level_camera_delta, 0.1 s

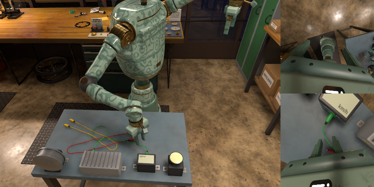R -31 861 631, 12 99 -12, -72 0 -69, 32. L 475 460 1073, 0 100 0, -56 0 -83, 110. Base. Camera 937, -2 65 76, 100 4 0

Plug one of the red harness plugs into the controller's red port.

R491500511500480501500 L500500500 B500500500
